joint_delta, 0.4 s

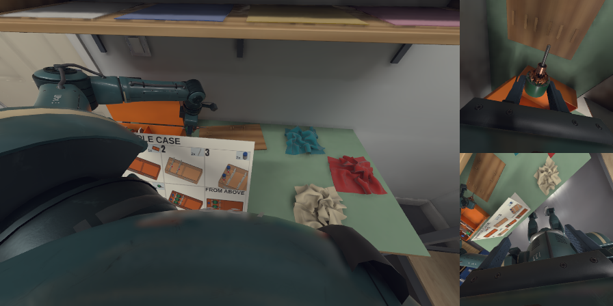R joints 159 4 -106 71 -22 105 -113, 288 24 602, 0 0 -100, 0 -100 0, 110. L joints 77 74 -95 98 63 -83 -21, 424 498 119, 2 38 -92, -76 -59 -26, 43. Torso joints 469. Base. Head 35 50. Camera 93 44 573, 53 37 -77, 57 -82 0

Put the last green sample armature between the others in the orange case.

R501501500502500499500500 L490601507518526529391490 B500500500 E499500
